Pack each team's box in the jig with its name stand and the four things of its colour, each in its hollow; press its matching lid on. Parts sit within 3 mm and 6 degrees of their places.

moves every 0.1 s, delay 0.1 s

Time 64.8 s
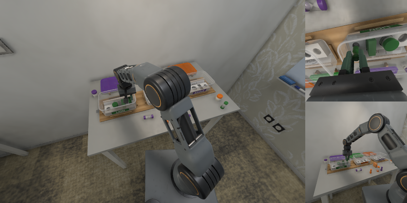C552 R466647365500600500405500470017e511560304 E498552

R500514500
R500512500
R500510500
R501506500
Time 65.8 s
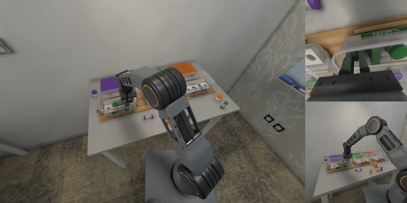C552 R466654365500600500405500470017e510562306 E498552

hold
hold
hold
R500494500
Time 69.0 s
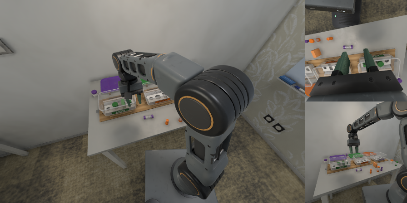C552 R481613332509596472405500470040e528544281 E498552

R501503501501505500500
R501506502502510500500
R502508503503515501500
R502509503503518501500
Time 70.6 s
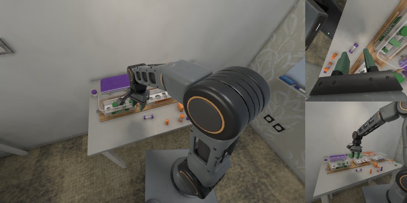C552 R485629337492599489419500559040e532542279 E498552

R504511503503519498500
R504511504502519498500
R503511504502519497500
R503511504502519497500
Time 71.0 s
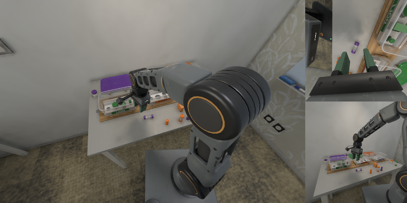C552 R486633339493600494439500579040e532543280 E498552

R503511503502519497500
R504510504502519497500
R504510504501519497500
R504510503501519497500
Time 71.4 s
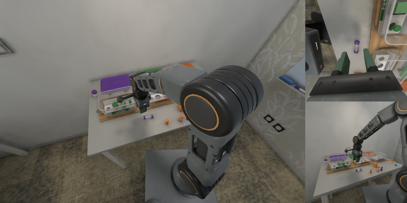C552 R488638340497600499463500593040e530543281 E498552

R504509502501516497500
R502507502501512498500
hold
hold
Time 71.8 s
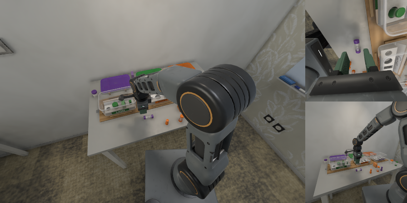C552 R489641341500600500483500598040e529544283 E498552

R501500500500500500500
hold
R500500500
hold
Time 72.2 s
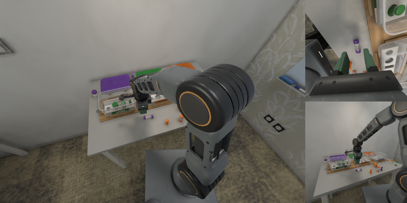C552 R489641341500600500483500599040e529544283 E498552

R500507500500500497500
R502519500501500493500
R502533501502500489500
R503542500503500486500
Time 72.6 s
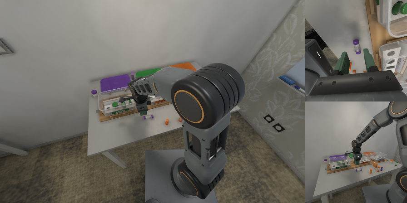C552 R490648341509600501483500599040e525546287 E498552

R502541500502500488500
R501532500501500493500
R501523500
R500518500
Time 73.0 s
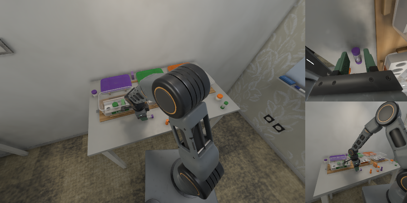C552 R490662341521598503483501599040e517552294 E498552

R500513500
hold
R501501500
hold
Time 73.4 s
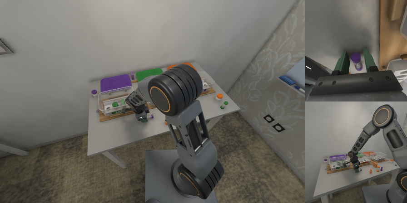C552 R490666341520598503483501599040e515553296 E498552

R500500500500500500480
hold
hold
hold
hold
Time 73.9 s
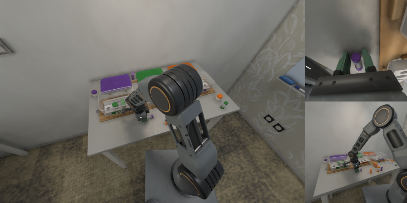C552 R490666341520598503483501599023e516553296 E498552

hold
hold
hold
R500500500500500500496
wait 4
R500496500500499505500
R500492499499499510500
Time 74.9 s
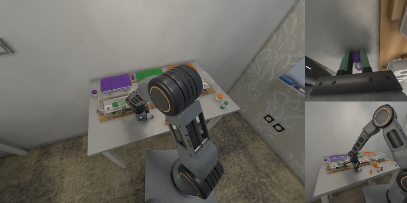C552 R490666341518598503483500598023e517552296 E498552

R500488499497499515500
R499487499496499518500
R499485499496498520500
R500485498496498520500
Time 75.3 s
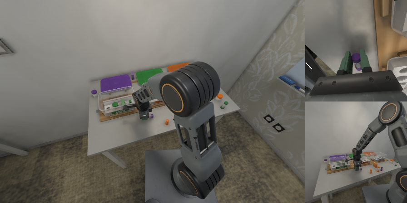C552 R490660341494600499481500598023e524548292 E498552

R499485498496498519500
R499484498496498519500
R499484498496498520500
R499484498496498520500
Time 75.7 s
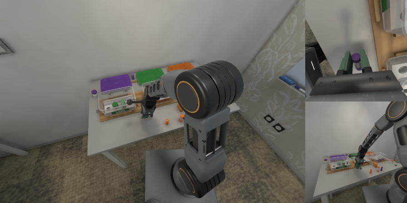C552 R490654340467594493478500598023e531546290 E498552

R499484498495498520500
R499483498495498520500
R500482499495498520500
R500482499495498519500
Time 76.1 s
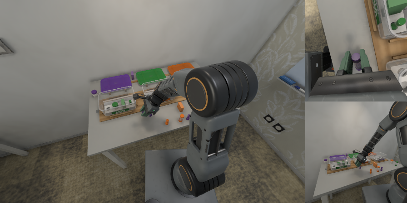C552 R490647339442580486476500597023e535545290 E498552

R500483498495498519500
R500483498495498519500
R500483498495498520500
R501482498494498520500
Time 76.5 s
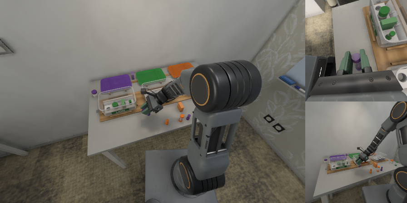C552 R490639338423560479474500596023e538546293 E498552

R501482498494498519500
R501483499494498518500
R501487499495499518500
R502494499495499517500
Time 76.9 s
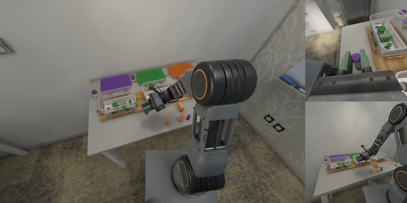C552 R490632338410536473471500596023e540548298 E498552

R502514498496499514500
R501532499497499510500
R500538500498499505500
R500532500
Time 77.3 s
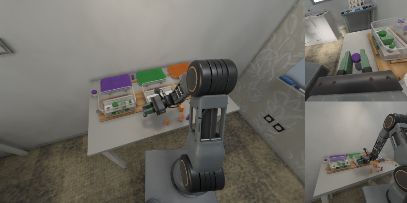C552 R490642337407520471470500595023e540557311 E498552

R500524499
R500518500
R500515500
R500513500
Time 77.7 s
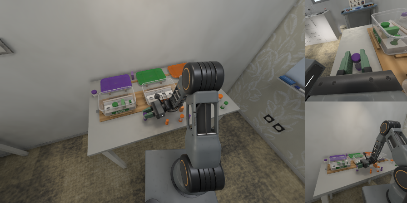C552 R490651337407520470470500595023e539563318 E498552

R500508500
hold
hold
hold
R500500500
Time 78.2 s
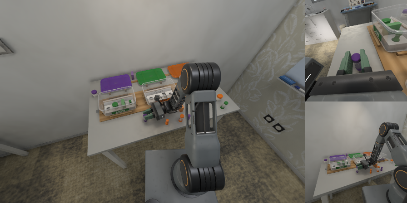C552 R490653337407521471470500595023e539564319 E498552

R500501500
R500502500
R500503500
R500503500
R500500500
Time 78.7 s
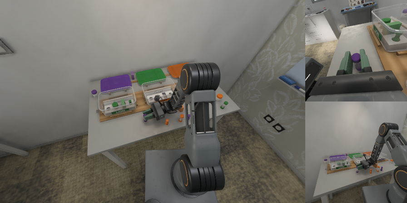C552 R490653337407520470470500595023e539565320 E498552

hold
hold
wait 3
R500500500500500500515
hold
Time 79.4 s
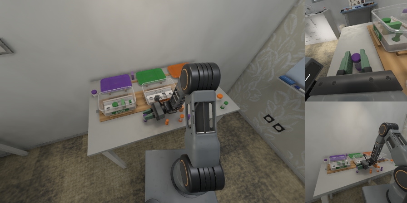C552 R490653337407521471470500595023e539564319 E498552

hold
hold
hold
hold
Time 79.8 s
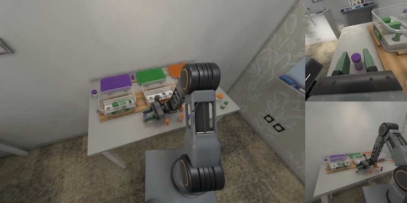C552 R490653337407521471470500595038e539564319 E498552

R500496500500499499500
R500486499501497497500
R500479499502494495500
R501483498503490492500
R501491498504488490500
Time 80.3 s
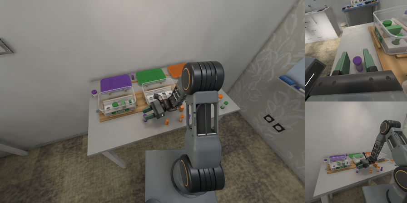C552 R490648337410526465464500593038e538559314 E498552

R500497498505486489500
R501499498506486489500
R501500498507485490500
R501501498507485490500
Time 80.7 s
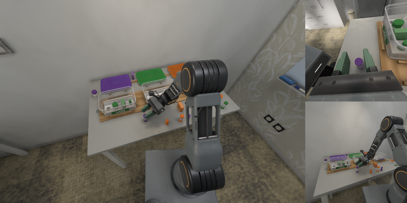C552 R491646336423542452447500585038e536556310 E498552

R501501498507486490500
R501500499508486490500
R502500498509485491500
R502501499510485491500
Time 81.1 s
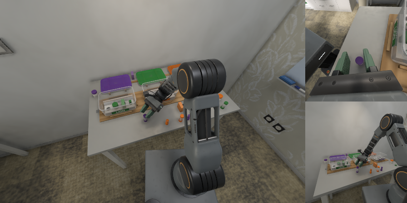C552 R491646335442558443430500571038e532555307 E498552

R502501499510486492500
R501499500510486493503
R501500500510485493500
R501500500511485493500
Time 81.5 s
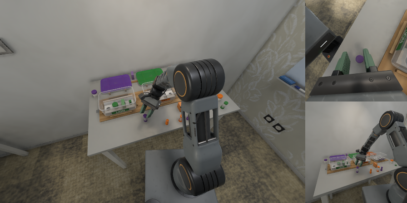C552 R492646335461572442417500555038e529553304 E498552

R501500500511485494500
R501500501512486495500
R501500501512486495500
R501499501512486496500
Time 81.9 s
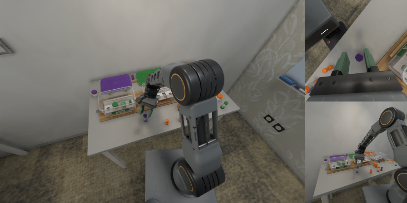C552 R492647335480583449407500536041e527551299 E498552

R501499501512485496500
R501499502512485497500
R500499502513485498500
R500499502513486499500
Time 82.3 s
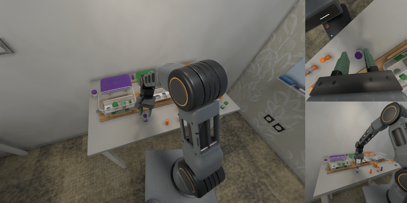C552 R493646336494592461401500515041e527548294 E498552

R500499502513486499500
R500499502512486499500
R500499502512485500500
R499499502513485501500
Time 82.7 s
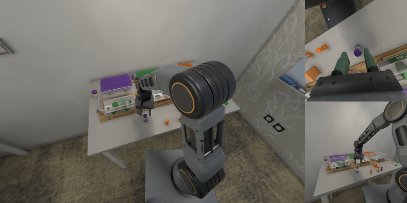C552 R493646337501598478400500494041e527546289 E498552

R499499502513486502500
R498498502511487502500
R499498502509489502500
R499499501507492502500
